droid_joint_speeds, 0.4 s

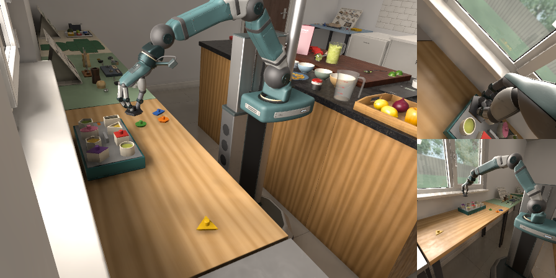R joints 84 30 80 33 0, 142 -657 254, 0 -1 -100, 10 -100 1, 8, tips 15 35 124, 24 57 126, 7 58 125. Torso joints 635. Base. Camera 1040 -889 643, -76 44 -48, 47 88 5

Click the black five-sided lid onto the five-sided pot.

[0.00, 0.00, 0.00, 0.00, 0.00, 1.00, 0.000, 0.000, 0.000, 0.000, 0.000, 0.000, 0.000, 0.000, 0.000, 0.000, -0.248, 0.000, 0.007]
